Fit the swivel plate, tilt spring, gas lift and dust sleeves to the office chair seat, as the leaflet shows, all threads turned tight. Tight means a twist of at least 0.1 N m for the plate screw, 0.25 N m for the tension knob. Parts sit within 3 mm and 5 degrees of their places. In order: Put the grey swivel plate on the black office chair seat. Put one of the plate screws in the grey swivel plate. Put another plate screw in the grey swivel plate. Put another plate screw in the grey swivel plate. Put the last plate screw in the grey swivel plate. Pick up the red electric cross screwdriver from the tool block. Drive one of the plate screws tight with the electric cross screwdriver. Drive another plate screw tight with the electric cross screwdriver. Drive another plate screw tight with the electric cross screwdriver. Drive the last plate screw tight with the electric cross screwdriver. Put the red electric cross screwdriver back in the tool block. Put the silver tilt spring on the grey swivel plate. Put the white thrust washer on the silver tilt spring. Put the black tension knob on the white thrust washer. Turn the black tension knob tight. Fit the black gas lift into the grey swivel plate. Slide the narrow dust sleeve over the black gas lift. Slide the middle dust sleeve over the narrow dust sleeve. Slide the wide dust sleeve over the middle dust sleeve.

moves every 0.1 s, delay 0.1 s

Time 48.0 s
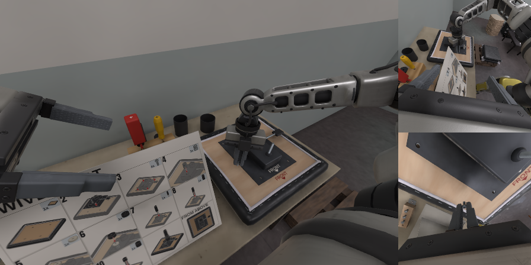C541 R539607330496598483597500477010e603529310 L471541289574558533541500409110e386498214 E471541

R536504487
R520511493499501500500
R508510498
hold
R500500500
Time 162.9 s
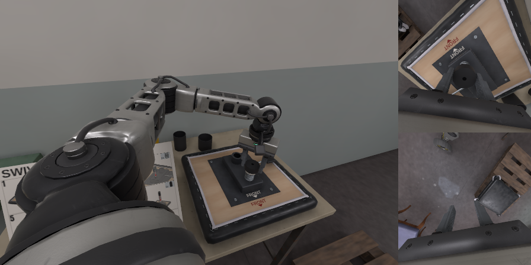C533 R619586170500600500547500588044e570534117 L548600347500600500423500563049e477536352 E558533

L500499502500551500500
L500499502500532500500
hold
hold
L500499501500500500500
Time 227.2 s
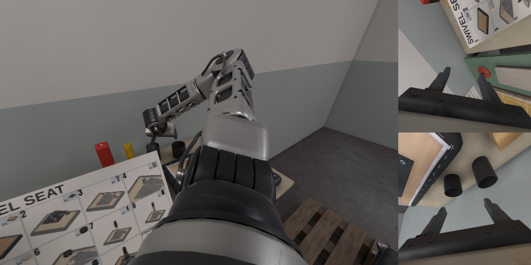C529 R462595407495573569400497495087e523515353 L389541273452568556478553418065e417516171 E420529

R472520507505475502500
R476520506505477502500
R486516503505484501500
R495512501504490501500
R499509500503493501500
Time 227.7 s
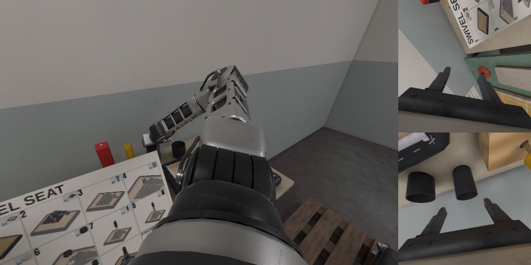C529 R448605410465566567411498455087e522524355 L389541273452568556478553418065e418516171 E420529

R500508501503494501500e505507500
R500508501503494501500e509512500
R498508499502495500500e508513500
Re504507500
hold
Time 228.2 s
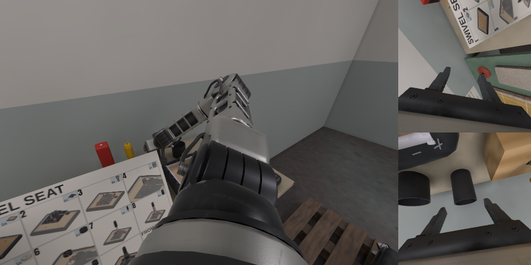C529 R448609410456562565417500444087e524529356 L389541273452568556478553418065e417516171 E420529

hold
hold
hold
R494508509
R489516518
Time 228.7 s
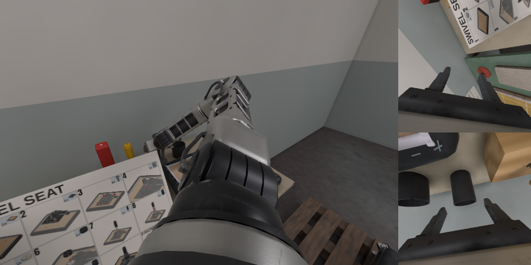C529 R447610411456562565417500444087e524530356 L389541273452568556478553418065e417516171 E420529

R487519519
R489515516
R492511511
R494508508
R497504505
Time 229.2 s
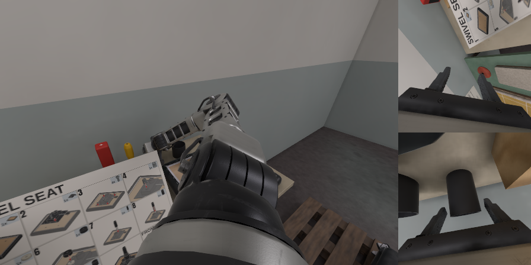C529 R442618419456562565417500444087e519542357 L389541273452568556478553418065e418516171 E420529

hold
hold
R500500500501500500460
R500500500500500500460
R500500499500500500460
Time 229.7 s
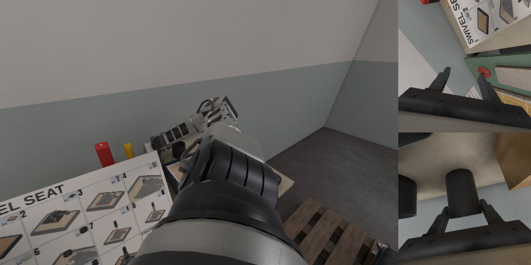C529 R441619420456562565417500444066e518544357 L389541273452568556478553418065e417516171 E420529

R500500500500500500490
R500500500500500500490
R500500500500500500490
hold
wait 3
R501481501498505500500
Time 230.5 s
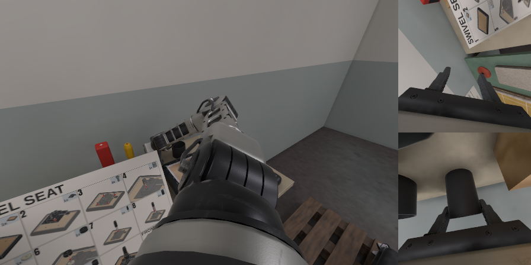C529 R441619420456562565417500444066e518544357 L389541273452568556478553418065e417516171 E420529

R503462500496511500500
R512450497495516499500
R522448494494519498500
R533450491495521498500
R541454488496522499500
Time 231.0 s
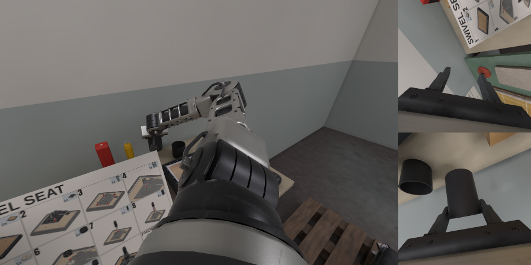C529 R448597418475568569405498468066e523533356 L389541273452568556478553418065e418516171 E420529

R544456486497522499500e522470490
R545456486496522499500e523474488
R546457486496522499500
R546456485497522498500
R545456485498522498500
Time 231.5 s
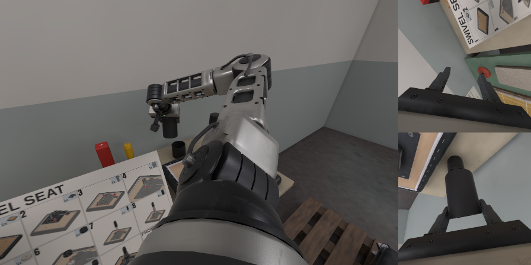C529 R472573410505573569400499508066e535516350 L389541273452568556478553418065e417516171 E420529

R545456485500522498500
R545455486502523498500
R545454485503523497500
R545454485504522497500e513483483
R545455485504522497500
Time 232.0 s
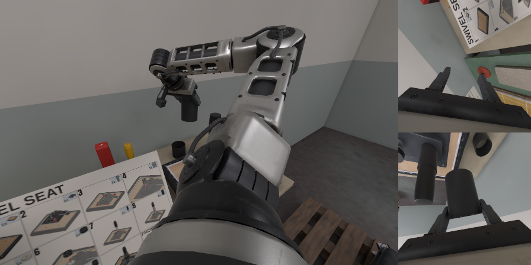C529 R497548401535571562412502547066e543504341 L389541273452568556478553418065e418516171 E420529

R545455485504522497500
R543458485504522497500
R535477487505522497500
R525501491506520496500e494486493
R513520496504512497500e493492498
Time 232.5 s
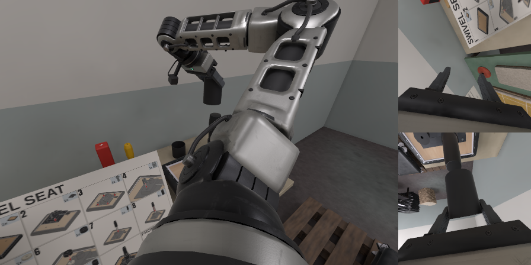C529 R518530394561564548438501578066e548495332 L389541273452568556478553418065e417516171 E420529

R504530498501504499500
R500539500
R500546501
R499549500
R499547499
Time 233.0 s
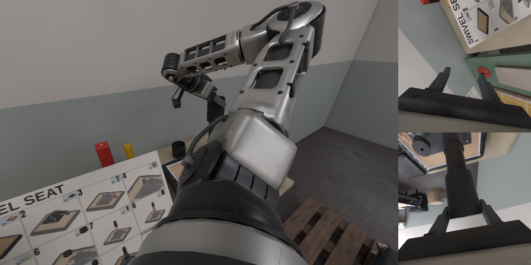C529 R521550393565561544444500583066e546496334 L389541273452568556478553418065e417516171 E420529

R500540500
R500531500
R500517500
hold
hold
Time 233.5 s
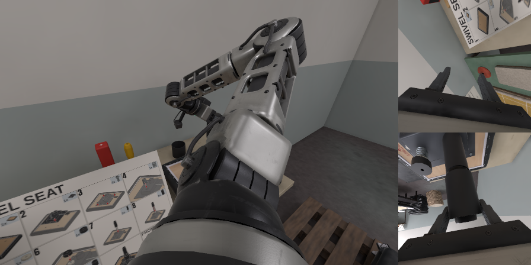C529 R521567393565561544444500583066e543501339 L389541273452568556478553418065e418516171 E420529

R500500500
hold
R501503500
R501507500
R501511500
R500514500e499508506
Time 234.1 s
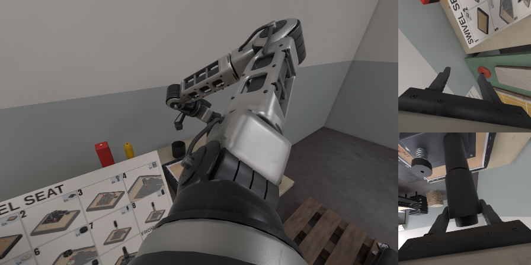C529 R521569393565562544444500583066e543502340 L389541273452568556478553418065e417516171 E420529

R500520500
R500526500
R500534500
R500540500
R500539500
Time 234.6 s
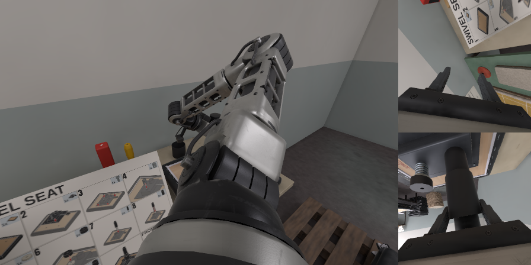C529 R521584393565561544444500583066e540507344 L389541273452568556478553418065e417516171 E420529

R500533500
R500523500
R500515499
R500508499
hold
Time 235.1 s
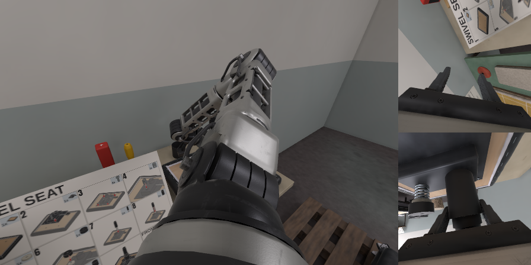C529 R521598393565562544444500583066e535514350 L389541273452568556478553418065e417516171 E420529

hold
R499500500500500500521
hold
hold
hold
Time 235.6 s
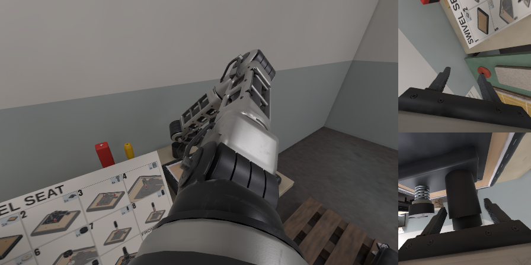C529 R521598393565562544444500583087e534515350 L389541273452568556478553418065e417516171 E420529

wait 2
R493493496
R486486491
R484484488
R482486490500500500509
R472496500500498500500e491518508
